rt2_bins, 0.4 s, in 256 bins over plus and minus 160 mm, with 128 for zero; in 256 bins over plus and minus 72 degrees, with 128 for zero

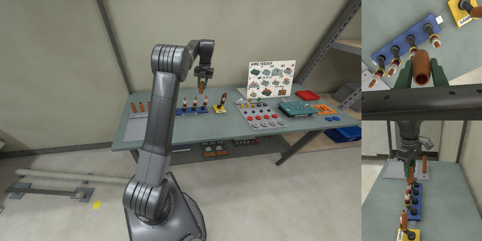R 460 -514 220, 0 1 -100, -76 -65 0, 31. Base. Camera -97 -43 620, 62 -35 -70, -49 -87 0

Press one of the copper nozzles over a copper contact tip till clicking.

0 113 106 120 128 128 124 255 128 128 128
